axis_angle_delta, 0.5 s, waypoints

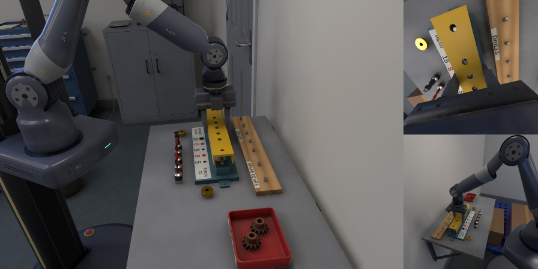R 484 234 70, -1 0 -100, 86 50 -1, 52. Base. Camera 815 -479 502, -41 76 -50, 90 44 -7

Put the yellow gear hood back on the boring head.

position: -0.1 -0.1 -0.3; rotation: 0.01 -0.74 -0.67 0.8; gripper: 4.2
base: 0.0 0.0 0.0
